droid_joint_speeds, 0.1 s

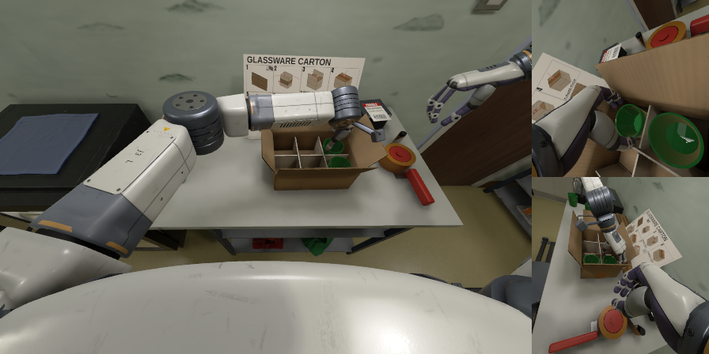R joints 64 67 -36 71 110 -104 -46, 498 -458 247, -21 12 -97, 51 86 0, 10, tips 15 34 124, 21 59 125, 4 59 125, -12 60 122, -28 62 109. L joints 83 -12 -92 68 54 -63 43, 555 -240 105, 8 9 -99, -74 68 0, 71, tips 15 -4 124, 24 -90 126, 6 -90 125, -10 -42 56, -22 -42 51. Torso joints 698. Base. Head 0 57. Camera 120 0 555, 54 0 -84, 0 -100 0

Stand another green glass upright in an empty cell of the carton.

[0.12, -0.05, -0.01, -0.07, -0.03, -0.10, 0.04, 0.89, 0.000, 0.000, 0.000, 0.000, 0.000, 0.000, 0.000, 0.000, 0.000, 0.000, 0.000, 0.000, 0.000, 0.000, 0.000, 0.50, 0.02, 0.18, 0.03, 0.49, -0.23, -0.12, 0.21, 0.000, 0.000, 0.000, 0.000, 0.025, 0.010, -0.001, 0.011, 0.000, 0.000, 0.010, 0.010, 0.000, 0.010, 0.010, -0.041, 0.000, 0.000, 0.00, 0.00, 0.00]
